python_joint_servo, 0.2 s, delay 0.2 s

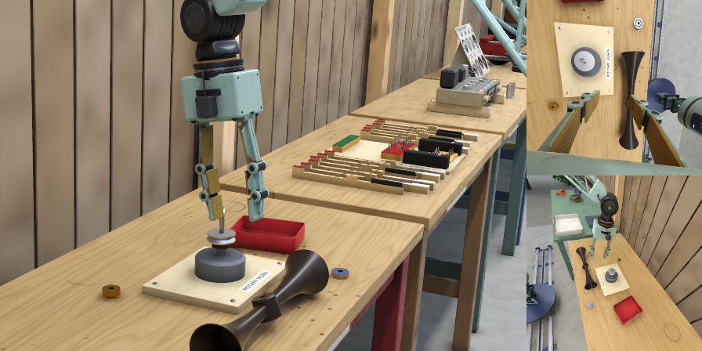R joints 21 41 89 -3 61 -101, 758 -299 1052, -19 3 -98, -97 15 19, 74. Torso joints 156. Camera 145 1085 1514, 36 -90 -26, -92 -39 5
arm.servo_j([0.373, 0.710, 1.548, -0.044, 1.071, -1.767])
arm.gripper.move(0.074)
torso.move(0.156)

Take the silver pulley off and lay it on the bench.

arm.servo_j([0.441, 0.730, 1.447, -0.007, 1.004, -1.762])
